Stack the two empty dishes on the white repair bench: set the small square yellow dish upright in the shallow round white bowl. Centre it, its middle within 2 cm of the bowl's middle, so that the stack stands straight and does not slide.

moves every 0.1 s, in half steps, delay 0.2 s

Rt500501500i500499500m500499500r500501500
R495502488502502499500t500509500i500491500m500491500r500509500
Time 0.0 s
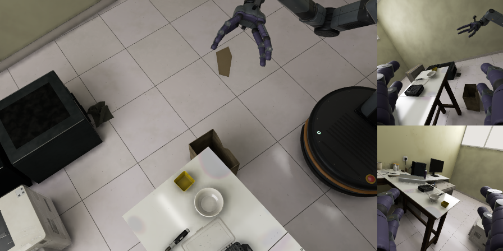C566 R533723418474507404406474523151t522413676i522587676m478587676r478413676e636782496 L644720281413507548547540579151t522588676i522412676m478412676r478588676e796700298

R487506472506506493500t500512500i500488500m500488500r500512500
R479510450509510490500t500511500i500489500m500489500r500511500
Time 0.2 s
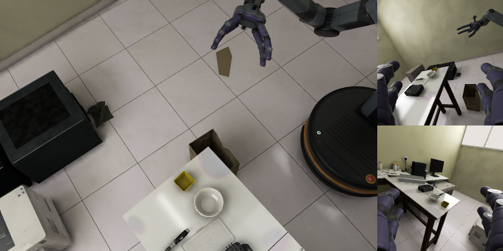C566 R532723418474507404406474523151t522413676i522586676m478586676r478414676e636782496 L645720281413507548547540579151t522588676i522412676m478412676r478588676e797700298

R469514433512514487500t500508499i500490499m500490499r500510499
R464518419514516487500t500505500i500489500m500489500r500511500
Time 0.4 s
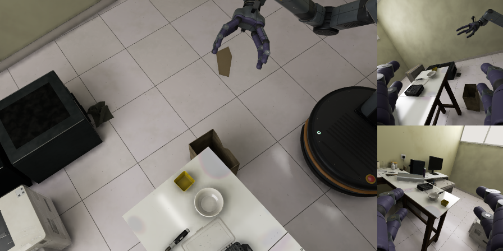C566 R530724414472511405406476525135t522423676i522577676m478577676r478423676e635781497 L644720281413507548547540579151t522588676i522412676m478412676r478588676e797700298

R462520413514516487500t500505500i500489500m500489500r500511500
R459520410514516485500t500506500i500488500m500488500r500512500
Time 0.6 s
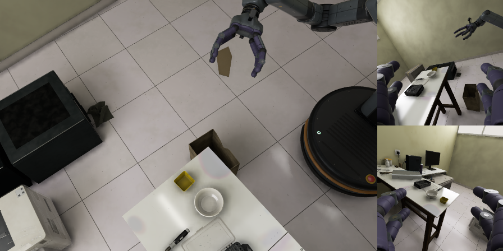C566 R525726403467519408406481530122t522428676i522570676m478570676r478430676e629776500 L644720281413507548547540579151t522588676i522412676m478412676r478588676e797700298

R457522407514516485500t500508500i500489500m500489500r500511500
R459522410512516487500t500508500i500489500m500489500r500511500
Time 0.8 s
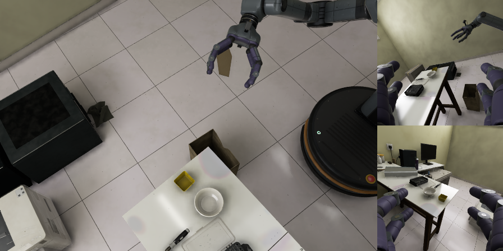C566 R520729394463526411407484534112t522431676i522563676m478563676r478437676e622771501 L644720281413507548547540579151t522588676i522412676m478412676r478588676e797700298

R460520412512516487500t500508500i500488500m500488500r500512500
R462520415512514487500t500509500i500488500m500488500r500512500
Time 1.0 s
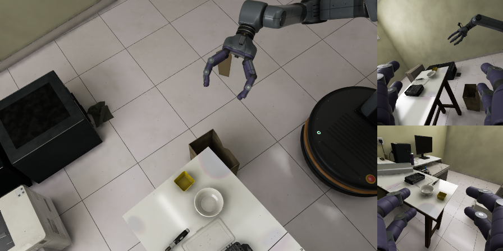C566 R517731386461531414408487537103t522435676i522558676m478558676r478442676e618768501 L644720281413507548547540579151t522588676i522412676m478412676r478588676e797700298

R462522419511514489500t500509500i500488500m500488500r500512500
R462524421511514489500t500509500i500495500m500495500r500505500
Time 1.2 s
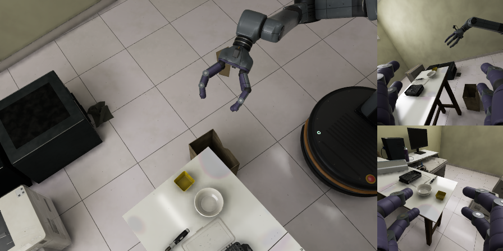C566 R511734374457539418410491542088t522442676i522549676m478549676r478451676e606760496 L644720281413507548547540579151t522588676i522412676m478412676r478588676e797700298

R460526418512514487500t500509500i500495500m500495500r500505500
R459530416512516487500t500511500
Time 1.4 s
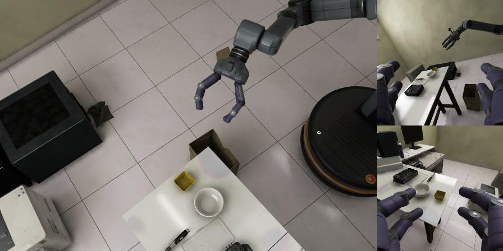C566 R506737366455545423412493547077t522447676i522543676m478543676r478457676e599758489 L644720281413507548547540579151t522588676i522412676m478412676r478588676e797700298

R458534413514516487500t500502500i500494499m500494499r500506499
R458538412514516487500t500508499i500484497m500484497r500516497
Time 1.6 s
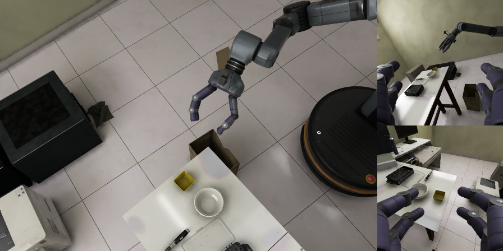C566 R503740359454549426414495550072t522452676i522543676m478543676r478457676e596757484 L644720281413507548547540579151t522588676i522412676m478412676r478588676e796700298

R460542414514516487500t500502500i500498500m500498500r500502500
R460550418514514485500t500512498i500490498m500490498r500510498
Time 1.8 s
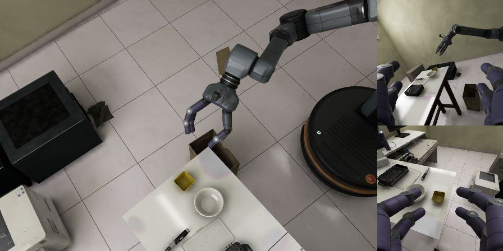C566 R496746348453557433417497556062t522455676i522537675m478537675r478463675e590756466 L644720281413507548547540579151t522588676i522412676m478412676r478588676e797700298

R459556424514514485500t500501500i500508501m500508501r500492501
R461562431512516487500i500507501m500507501r500493501
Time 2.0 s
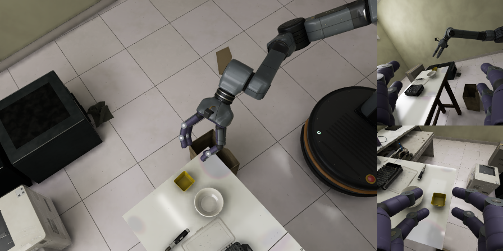C566 R493750341453562438419498559056t522459676i522533675m478533675r478467675e589755459 L644720281413507548547540579151t522588676i522412676m478412676r478588676e797700298

R468564443511516489500t500496501
R475560456511514489500
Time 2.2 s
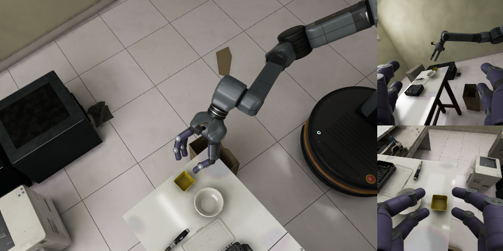C566 R488757333453568444423499563053t522462675i522534675m478534675r478466675e587752447 L644720281413507548547540579151t522588676i522412676m478412676r478588676e797700298

R481546470508510492500
R488532482507506496500
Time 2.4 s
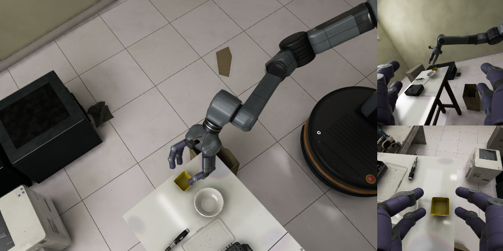C566 R484766327454574451427500568061t522460676i522540676m478540676r478460676e587747433 L644720281413507548547540579151t522588676i522412676m478412676r478588676e797700298

R495518495505504497500
R501506498
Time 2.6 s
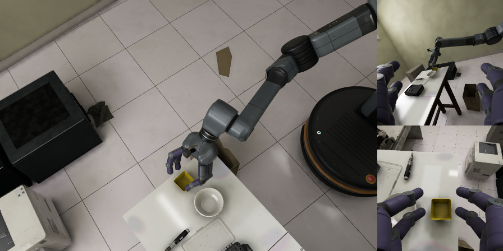C566 R482770325455576454429500570062t522459676i522540676m478540676r478460676e588745428 L644720281413507548547540579151t522588676i522412676m478412676r478588676e797700298

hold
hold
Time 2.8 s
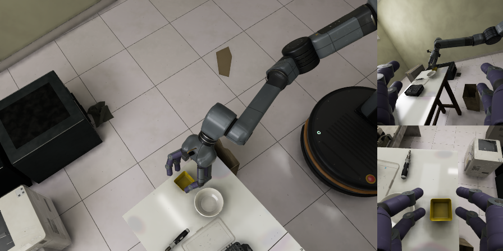C566 R482770325455577455429500571062t522459676i522540676m478540676r478460676e588745428 L644720281413507548547540579151t522588676i522412676m478412676r478588676e797700298

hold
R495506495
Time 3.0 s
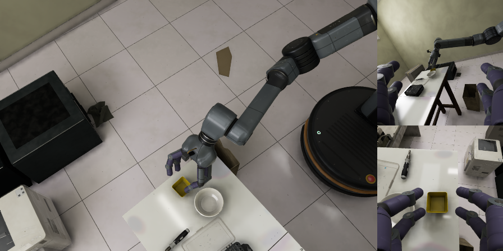C566 R482770325455577455429500571062t522459676i522540676m478540676r478460676e588745427 L644720281413507548547540579151t522588676i522412676m478412676r478588676e797700298

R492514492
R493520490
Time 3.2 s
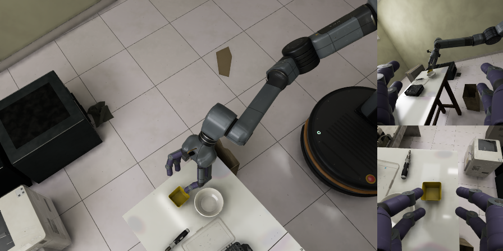C566 R482771325455577455429500571062t522459676i522540676m478540676r478460676e588745427 L644720281413507548547540579151t522588676i522412676m478412676r478588676e797700298

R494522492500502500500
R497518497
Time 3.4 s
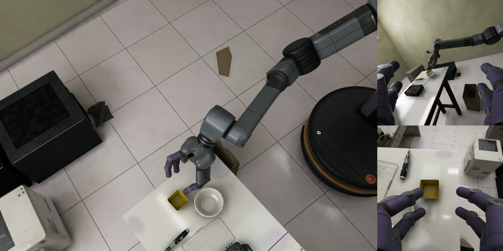C566 R481773323455577455429500571062t522459676i522540676m478540676r478460676e588744425 L644720281413507548547540579151t522588676i522412676m478412676r478588676e796700298

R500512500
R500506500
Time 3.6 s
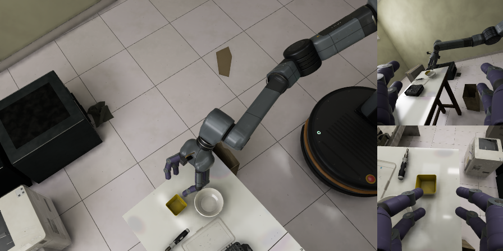C566 R480775323454577455430500571062t522459676i522540676m478540676r478460676e589744424 L644720281413507548547540579151t522588676i522412676m478412676r478588676e796700298

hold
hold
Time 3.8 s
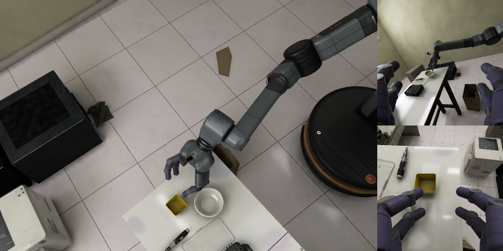C566 R480776323454577455430500571062t522459676i522540676m478540676r478460676e589744424 L644720281413507548547540579151t522588676i522412676m478412676r478588676e796700298

R499484496
R497470489
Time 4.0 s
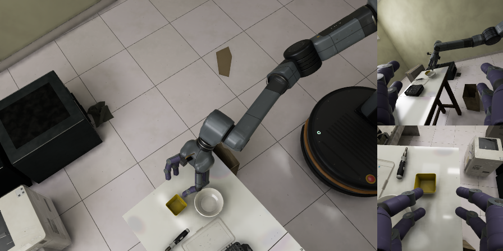C566 R480776323454577455430500571062t522459676i522540676m478540676r478460676e589744424 L644720281413507548547540579151t522588676i522412676m478412676r478588676e796700298

R492466471
R485472450500502500500
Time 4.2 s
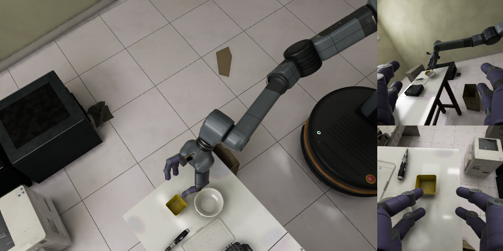C566 R480774322454577455430500571062t522459676i522540676m478540676r478460676e589744424 L644720281413507548547540579151t522588676i522412676m478412676r478588676e796700298

R485486448e509430436
R490498456e515430440
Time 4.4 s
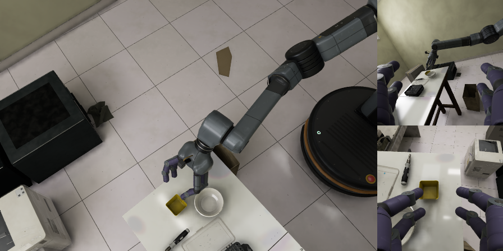C566 R479770318454577455430500571062t522459676i522540676m478540676r478460676e589740420 L644720281413507548547540579151t522588676i522412676m478412676r478588676e796700298

R491504466e527428433
R494502478e532428436
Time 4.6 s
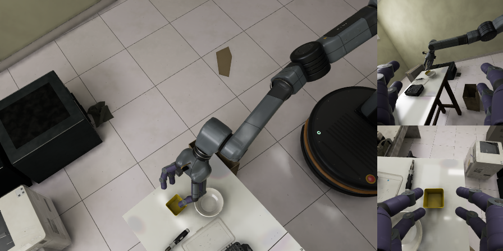C566 R477770311454577456430500572062t522459676i522540676m478540676r478460676e591727408 L645720280413507548547540579151t522588676i522412676m478412676r478588676e797700298

R494498492e520454466
R495494503e507484491
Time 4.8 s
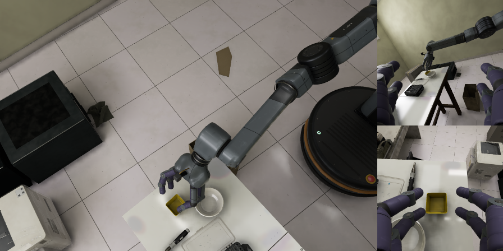C566 R477770308454577455430500572062t522459676i522540676m478540676r478460676e593723404 L644720281413507548547540579151t522588676i522412676m478412676r478588676e797700298

Re502498501
hold
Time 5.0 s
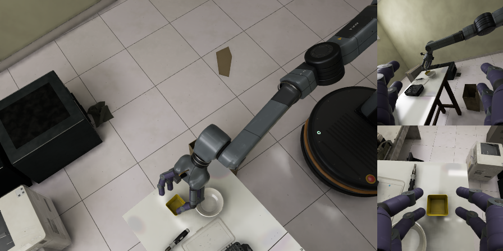C566 R476770308454577456431500572062t522459676i522540676m478540676r478460676e595717400 L645720281413507548547540579151t522588676i522412676m478412676r478588676e797700298

hold
hold
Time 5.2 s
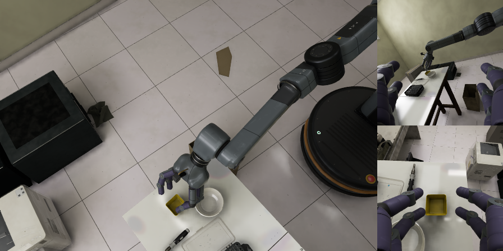C566 R476770309454577456431500572062t522459676i522540676m478540676r478460676e595717400 L644720281413507548547540579151t522588676i522412676m478412676r478588676e796700298

R500500500
R497504495497500503500
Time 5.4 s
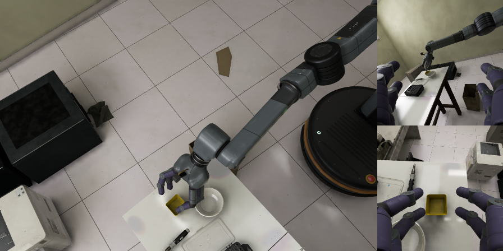C566 R476770308454577456430500572062t522459676i522540676m478540676r478460676e595717400 L644720281413507548547540579151t522588676i522412676m478412676r478588676e796700298

R496510486494502507500e498526508
R497518481491502510500e489552524
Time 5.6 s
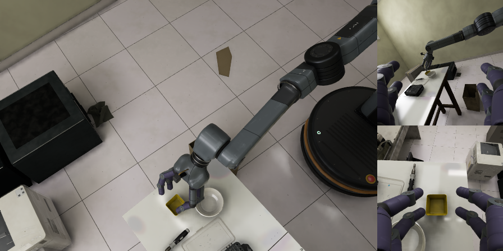C566 R476770308453576455430500572062t522459676i522540676m478540676r478460676e595718400 L644720281413507548547540579151t522588676i522412676m478412676r478588676e796700298

R495526482489502511500e488562534
R496524486487502511500e490558535
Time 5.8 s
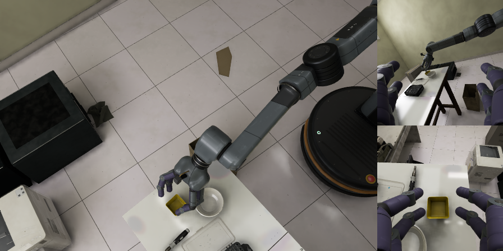C566 R476771306451574454431500572062t522459676i522540676m478540676r478460676e595720400 L645720281413507548547540579151t522588676i522412676m478412676r478588676e796700298

R498518493489500509500
R501510498494500507500
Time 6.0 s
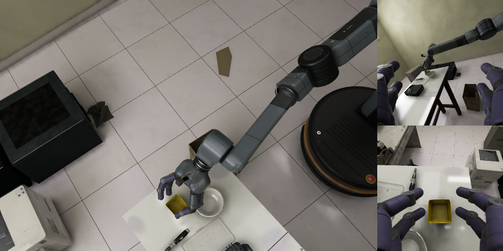C566 R475775304447569450432500573062t522459676i522540676m478540676r478460676e593729405 L644720281413507548547540579151t522588676i522412676m478412676r478588676e797700298

R502506501497500503500
hold
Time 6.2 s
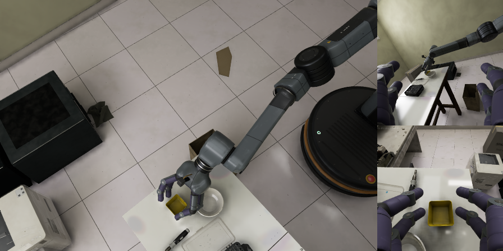C566 R474775304445566449432500573062t522459676i522540676m478540676r478460676e593732407 L644720281413507548547540579151t522588676i522412676m478412676r478588676e797700298

hold
hold
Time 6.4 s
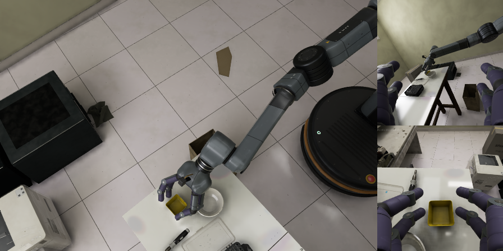C566 R475776303445565448432500573062t522459676i522540676m478540676r478460676e592734409 L644720281413507548547540579151t522588676i522412676m478412676r478588676e796700298

Rm500494501r500506501
hold
Rm500494501r500506501
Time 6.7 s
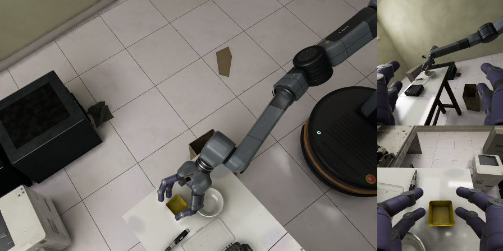C566 R475776303445565448432500573062t522459676i522540676m478540676r478460676e592734409 L644720281413507548547540579151t522588676i522412676m478412676r478588676e796700298

Rm500493501r500507501
Rm500493500r500507500
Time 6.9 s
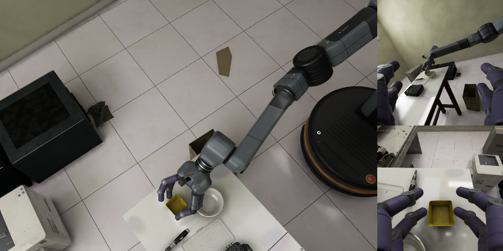C566 R475776303445565448432500573062t522459676i522540676m478535677r478465677e592734409 L644720281413507548547540579151t522588676i522412676m478412676r478588676e796700298

Rm500492500r500508500
Rm500491499r500509499
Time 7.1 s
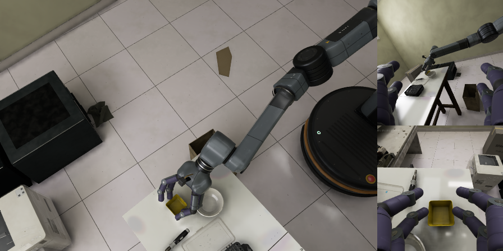C566 R475776303445565448432500573062t522459676i522540676m478533677r478467677e592734409 L644720281413507548547540579151t522588676i522412676m478412676r478588676e796700298

Rm500492499r500508499
Rm500491499r500509499
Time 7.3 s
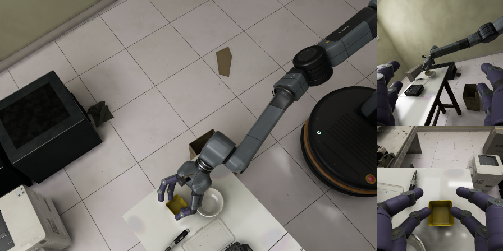C566 R475776303445565448432500573062t522459676i522540676m478529677r478471677e592734409 L644720281413507548547540579151t522588676i522412676m478412676r478588676e797700298

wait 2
Rm500491498
R500498500
R500488500
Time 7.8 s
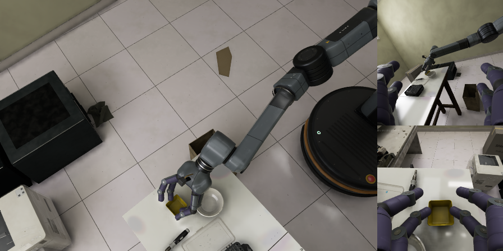C566 R475776303445565448432500573062t522459676i522540676m478528678r478472678e592734409 L645720281413507548547540579151t522588676i522412676m478412676r478588676e797700298

R500472500
R506454502500498500500
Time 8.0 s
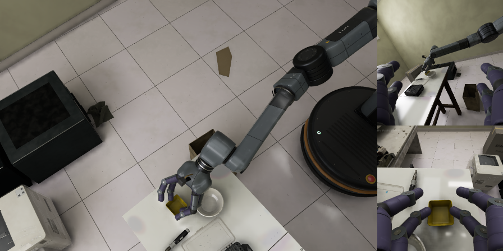C566 R475775303445565448432500573062t522459676i522540676m478528678r478472678e592734409 L644720281413507548547540579151t522588676i522412676m478412676r478588676e797700298

R516444502
R539448502500498500500e493532533
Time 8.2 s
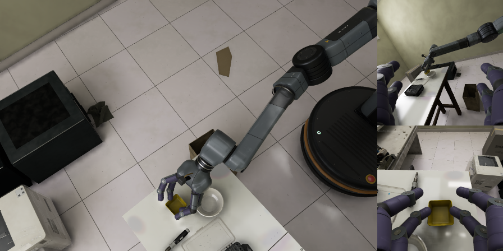C566 R475770303445565448431500573062t522459676i522540676m478528678r478472678e591733411 L644720281413507548547540579151t522588676i522412676m478412676r478588676e796700298

R559456504500498500500e496550543
R576472504500498500500
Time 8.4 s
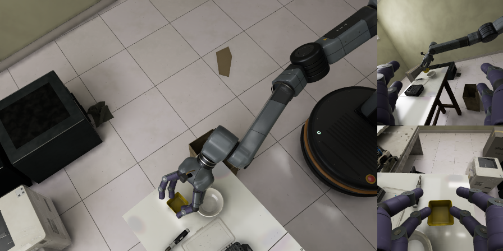C566 R479764304445565448431500572062t522459676i522540676m478528678r478472678e590737414 L644720281413507548547540579151t522588676i522412676m478412676r478588676e796700298

R583490507500496500500
R579504506
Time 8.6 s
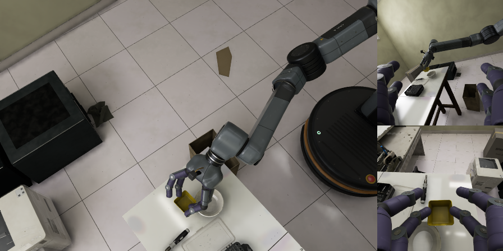C566 R488760304446565447430500572062t522459676i522540676m478528678r478472678e590743420 L645720281413507548547540579151t522588676i522412676m478412676r478588676e796700298

R565510504
R546514500
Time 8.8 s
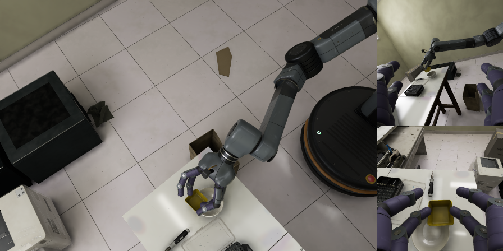C566 R496760305446565446429500571062t522459676i522540676m478528678r478472678e591749425 L644720281413507548547540579151t522588676i522412676m478412676r478588676e796700298

R525516499501498498500
R511512499
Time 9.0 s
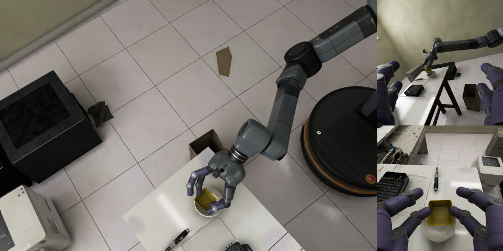C566 R501761305446565446429500571062t522459676i522540676m478528678r478472678e591751427 L644720281413507548547540579151t522588676i522412676m478412676r478588676e796700298

hold
hold
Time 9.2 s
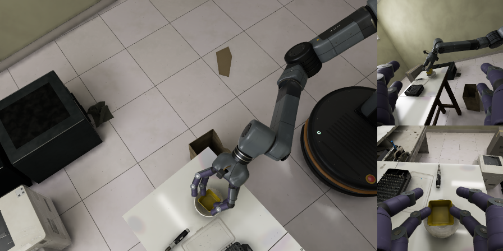C566 R503763305447565446429500570062t522459676i522540676m478528678r478472678e592753428 L644720281413507548547540579151t522588676i522412676m478412676r478588676e796700298

hold
R499510502
R499522502
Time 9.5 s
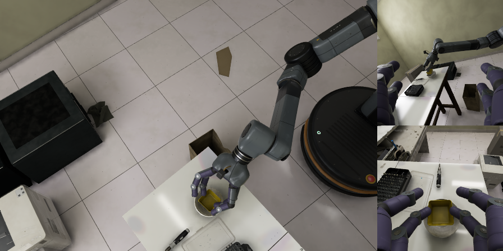C566 R503763305447565446429500570062t522459676i522540676m478528678r478472678e592753428 L644720281413507548547540579151t522588676i522412676m478412676r478588676e796700298

R499530502
R499530502
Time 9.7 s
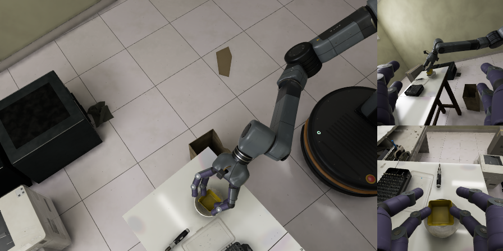C566 R503765305447566446429500570062t522459676i522540676m478528678r478472678e593754428 L645720281413507548547540579151t522588676i522412676m478412676r478588676e797700298

R499526502
R500520500e500504508
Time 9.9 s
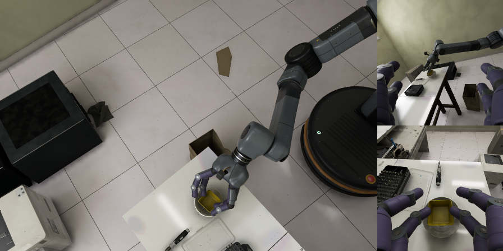C566 R503768305447566446429500570062t522459676i522540676m478528678r478472678e593755429 L644720281413507548547540579151t522588676i522412676m478412676r478588676e797700298

R500514500
R499508502
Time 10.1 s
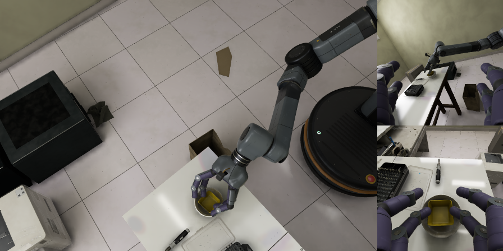C566 R503770305447566446429500570062t522459676i522540676m478528678r478472678e593756429 L644720281413507548547540579151t522588676i522412676m478412676r478588676e797700298

hold
hold
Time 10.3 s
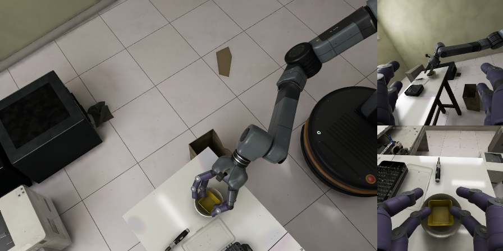C566 R503772305447566446429500570062t522459676i522540676m478528678r478472678e593756430 L644720281413507548547540579151t522588676i522412676m478412676r478588676e797700298

hold
Rm500507500r500493500
